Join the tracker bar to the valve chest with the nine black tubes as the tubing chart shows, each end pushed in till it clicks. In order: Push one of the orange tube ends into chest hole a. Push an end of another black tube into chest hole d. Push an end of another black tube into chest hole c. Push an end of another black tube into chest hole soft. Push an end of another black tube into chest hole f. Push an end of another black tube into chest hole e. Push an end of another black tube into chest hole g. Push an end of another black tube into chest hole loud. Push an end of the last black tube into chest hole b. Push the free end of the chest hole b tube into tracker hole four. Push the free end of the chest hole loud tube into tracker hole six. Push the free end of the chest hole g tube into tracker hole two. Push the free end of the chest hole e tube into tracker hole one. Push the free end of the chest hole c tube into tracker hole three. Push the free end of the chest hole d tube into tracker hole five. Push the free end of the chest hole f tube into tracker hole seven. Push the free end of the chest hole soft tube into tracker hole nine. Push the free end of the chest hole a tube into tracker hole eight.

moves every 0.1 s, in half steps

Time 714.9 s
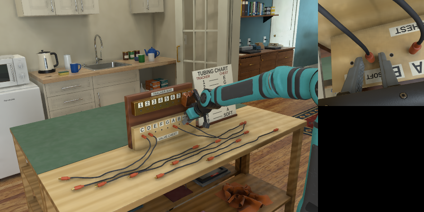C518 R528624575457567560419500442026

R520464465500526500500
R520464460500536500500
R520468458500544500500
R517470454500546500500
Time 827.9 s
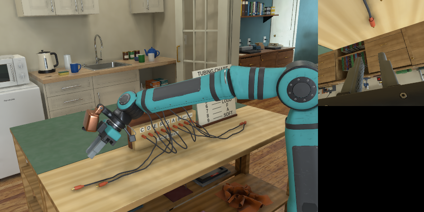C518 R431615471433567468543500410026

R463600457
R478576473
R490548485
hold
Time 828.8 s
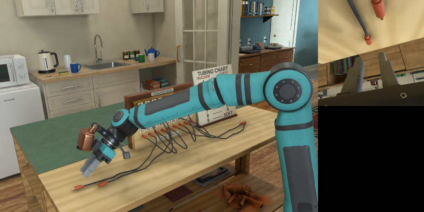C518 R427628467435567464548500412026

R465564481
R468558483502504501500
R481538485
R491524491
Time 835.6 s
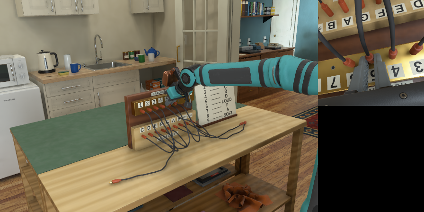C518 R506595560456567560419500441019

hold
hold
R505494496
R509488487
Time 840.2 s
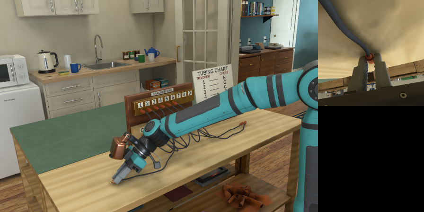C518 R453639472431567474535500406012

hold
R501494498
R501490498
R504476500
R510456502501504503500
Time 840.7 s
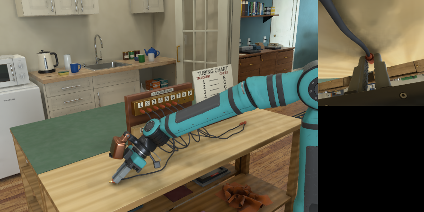C518 R453639472431567474535500406012

R521428508501512503500
R534400517500520500500
R553380531500528500500
R569368545500536500500
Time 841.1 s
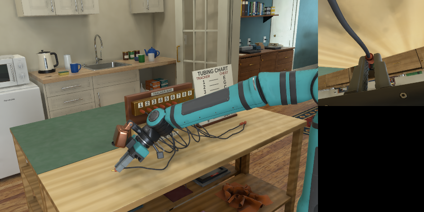C518 R457626474429567480527500404012

R585368561502542501500
R596372572502546500500
R605384583502548500500
R610394595500550500500
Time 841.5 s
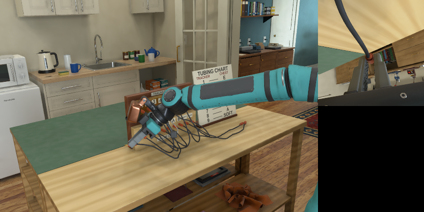C518 R471607485426567496505500400012

R615406604500552500500
R618418612500552500500
R620430618502554500500
R620440625502554500500
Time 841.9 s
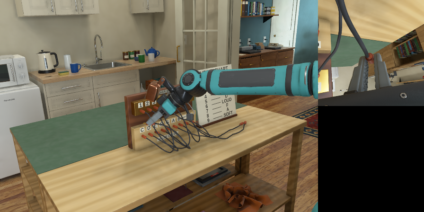C518 R488593501427567516478499402012

R620452633502554498500
R621462637501554498500
R617474644501554497500
R614484648502554499500
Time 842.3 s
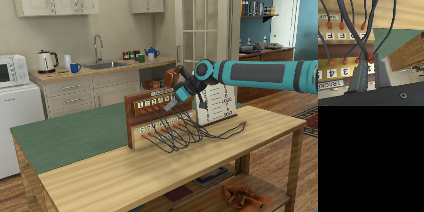C518 R506587521435567535452499412012

R607496654502552499500
R599510658502550499500
R583524655502546499500
R562536647502542499500
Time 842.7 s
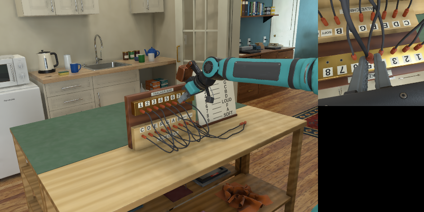C518 R521587545446567551431499428012

R538542627501534499500
R513540600501526499500
R500532568
R495522539
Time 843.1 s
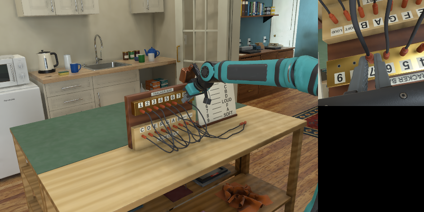C518 R525593562455567559420500440012

R497512518502504501500
hold
hold
hold
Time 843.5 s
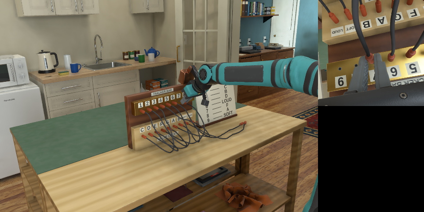C518 R525595565456567560419500441012

hold
hold
R502496501498500499500
R499498504
R497498508497500498500
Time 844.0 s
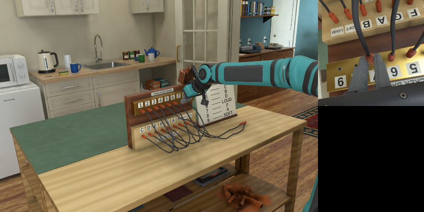C518 R524595565456567560419500441012

R495500511
R493498510
R492496511498500499500
R492496511
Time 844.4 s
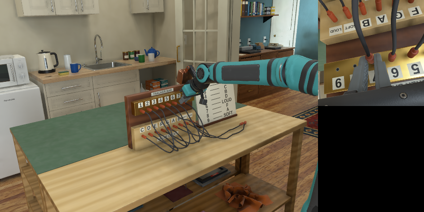C518 R523595567457568559419500441012

R492496511
R493498512
R495498511
R493498512
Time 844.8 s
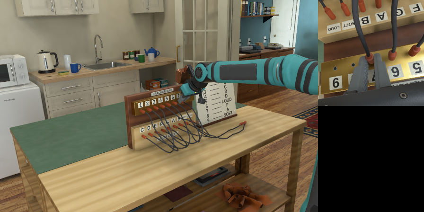C518 R522595569457569559419500441012

R492498514
R491498513
R492498511
hold
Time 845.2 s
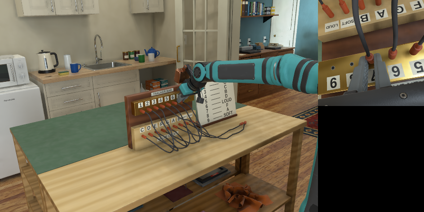C518 R521595570457569558419500441012

R500498503
R502498501
R503498500
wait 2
R503498500502500501514
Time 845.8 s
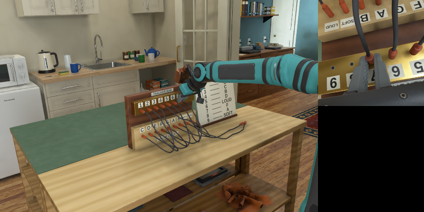C518 R521595570457569559419500441012

hold
hold
hold
R504494495
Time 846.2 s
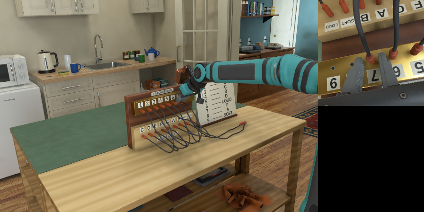C518 R521595570457568559419500441026

R511484488
R524474480
R552466473
R583468474500506500500
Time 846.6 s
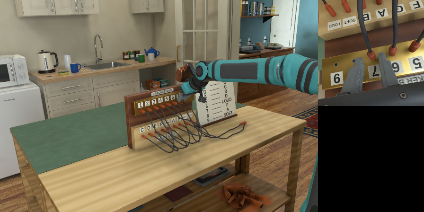C518 R523592568457568559419500441026

R623486488500520500500
R651508506500538500500
R667534523500554500500
R671548535501562498492
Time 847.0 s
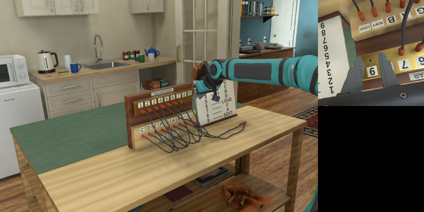C518 R543592568466568565412499453026

R667560543501568498500
R665564546503570499500
R660568550503572499500
R657574550502570498500
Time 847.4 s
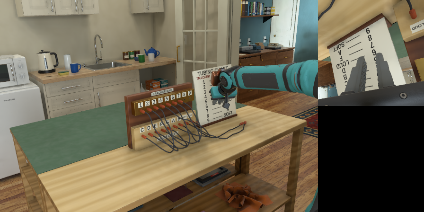C518 R568602575490568573401499487018

R655580550502570498500
R650586549502568498500
R637590545502562498500
R617590538502554498500
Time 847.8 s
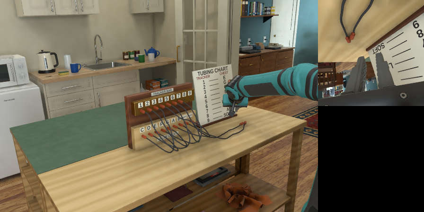C518 R591615582516568572403499522018

R584582528501542498500
R555570517501530498500
R529548509
R514526503
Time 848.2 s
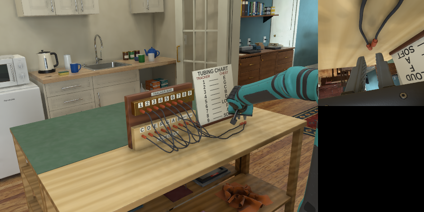C518 R601626586529567568408500540018

R506510499500504500500
R504504498
hold
hold
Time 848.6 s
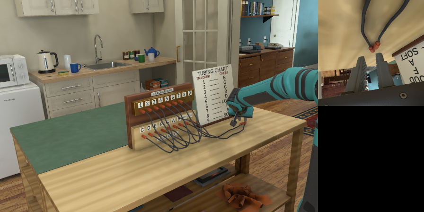C518 R602628586531567567409500542018

hold
R503502501
R511524515500498500500
R520548528
R525560535
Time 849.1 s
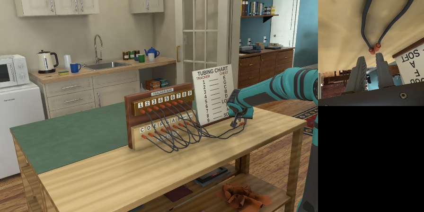C518 R603631588531567567409500541018

R524556533500498500500
R518538520
R511522510
R505510502
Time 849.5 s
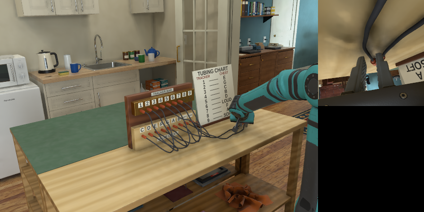C518 R606639592530567568409500541018

hold
hold
R502500499
hold
hold
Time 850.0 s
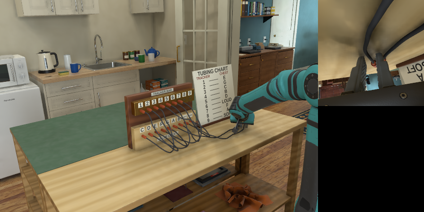C518 R606640593530567568409500541018

R502498499500500500482
hold
hold
hold
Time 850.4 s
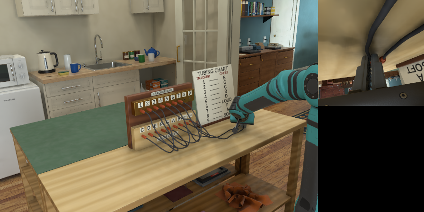C518 R606640593530567568409500541004

R503496497500502500500
R506494495503508501500
R509492491503520501500
R515490489500532500500
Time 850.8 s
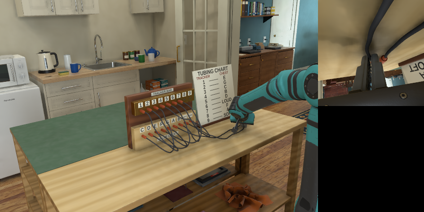C518 R607639592534567567411500545004

R516492488500542500500
R517496486500548500500
R518500487500546500500
R515502487500538500500
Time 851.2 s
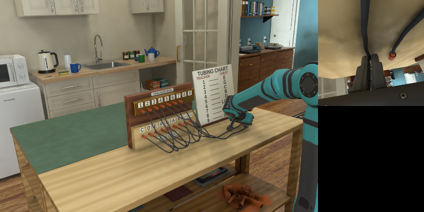C518 R609639590548567557424500565004

R511502491499526498522
hold
R504498496
R503498497500502500500
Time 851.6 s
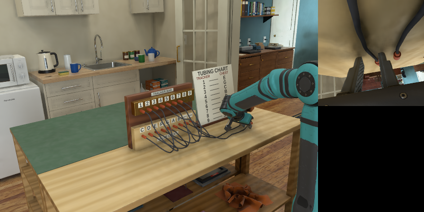C518 R610639589553567552430500571026

R506492500
R511480506
R520462514500496500500
R526448519
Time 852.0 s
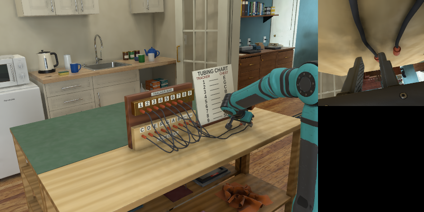C518 R612636591553567552430500571026

R527444521500494500500
R524448518
R518462513500496500500
R513474510
